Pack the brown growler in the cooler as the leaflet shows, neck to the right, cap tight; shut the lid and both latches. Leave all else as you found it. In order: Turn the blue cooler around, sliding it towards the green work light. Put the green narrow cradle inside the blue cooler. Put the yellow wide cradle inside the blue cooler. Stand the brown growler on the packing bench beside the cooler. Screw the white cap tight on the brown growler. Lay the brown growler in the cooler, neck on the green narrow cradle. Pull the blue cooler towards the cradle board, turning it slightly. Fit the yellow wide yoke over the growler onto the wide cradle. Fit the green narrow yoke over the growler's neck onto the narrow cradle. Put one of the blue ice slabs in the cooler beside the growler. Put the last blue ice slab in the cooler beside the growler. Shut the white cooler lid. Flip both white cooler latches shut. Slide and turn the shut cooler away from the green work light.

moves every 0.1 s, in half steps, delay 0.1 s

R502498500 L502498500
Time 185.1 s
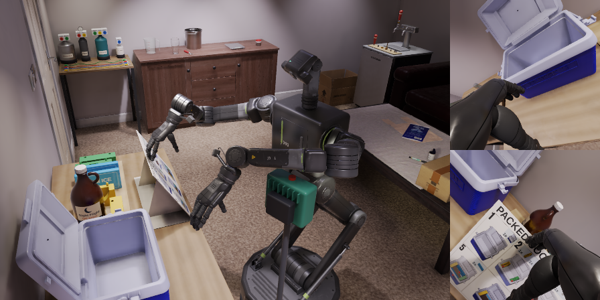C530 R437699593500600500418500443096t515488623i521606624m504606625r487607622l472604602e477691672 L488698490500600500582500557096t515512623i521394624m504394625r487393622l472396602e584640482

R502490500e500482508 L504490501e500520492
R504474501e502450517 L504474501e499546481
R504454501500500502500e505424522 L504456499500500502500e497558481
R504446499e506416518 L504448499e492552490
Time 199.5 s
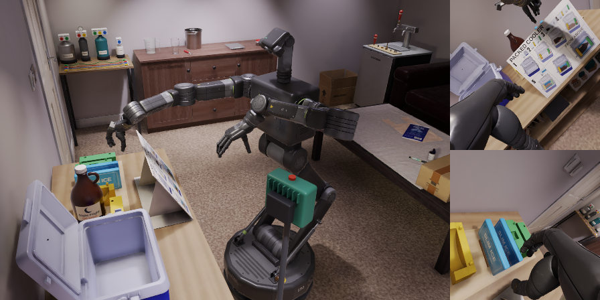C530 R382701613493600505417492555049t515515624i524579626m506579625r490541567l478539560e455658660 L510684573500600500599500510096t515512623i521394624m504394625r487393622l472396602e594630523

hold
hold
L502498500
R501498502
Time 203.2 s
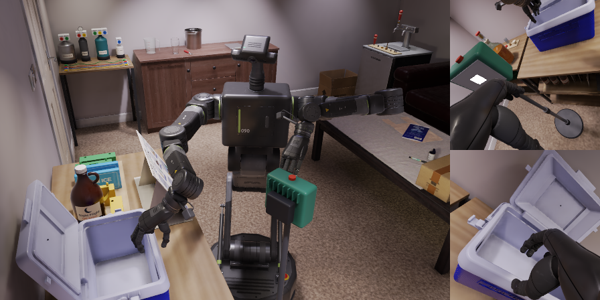C530 R448702456493600498406492468049t515515624i524579626m506579625r490541567l478539560e455658545 L557684533500600500552499585096t515512623i521394624m504394625r487393622l472396602e650630571

hold
hold
hold
hold
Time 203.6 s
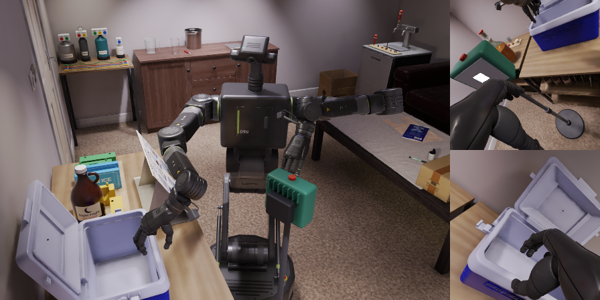C530 R450700457492600497406491467049t515515624i524579626m506579625r490541567l478539560e455658543 L559684535500600500552500585096t515512623i521394624m504394625r487393622l472396602e650630571

hold
hold
hold
hold
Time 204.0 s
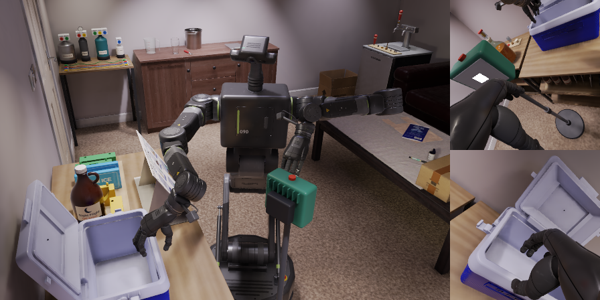C530 R449701456492600497406492467049t515515624i524579626m506579625r490541567l478539560e455658543 L558684534500600500552500585096t515512623i521394624m504394625r487393622l472396602e649630570

hold
hold
R504514499t500502500i500499500m500499500
R510532494500498500500t500506499i500497499m500497499r500500498l500500498
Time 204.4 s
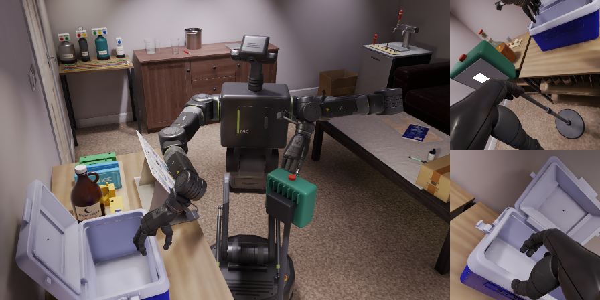C530 R449701456492600497406492467049t515515624i524579626m506579625r490541567l478539560e456658543 L559684534500600500552500585096t515512623i521394624m504394625r487393622l472396602e649630570

R512548493t500502500i500499500m500498500r500500499l500500499
R512554493
R507552496r500500501
R500544498t500499500l501500501
